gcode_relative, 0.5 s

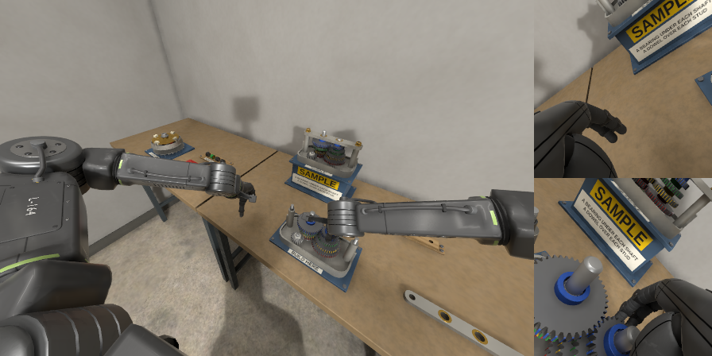R 512 -17 108, 0 0 -100, 100 -9 0, 42, tips 13 11 105, 20 66 105, 5 65 105, -9 35 47, -18 35 43. L 496 262 131, 0 0 -100, -100 -9 0, 75, tips 13 4 104, 20 -83 105, 5 -83 105, -8 -34 55, -17 -33 50. Base. Camera 134 35 577, 72 30 -62, 39 -92 0

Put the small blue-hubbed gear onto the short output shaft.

T1 G91 G1 X-0.5 Y-0.6 Z-0.8 A0.0 B0.0 C0.0 S50.2
T1 M100 (thumb) -0.9 -25.9 4.1
T1 M100 (index) 1.6 16.1 1.8
T1 M100 (middle) 0.0 16.1 3.1
T2 G91 G1 X0.0 Y0.0 Z0.0 A0.0 B0.0 C0.0 S74.4
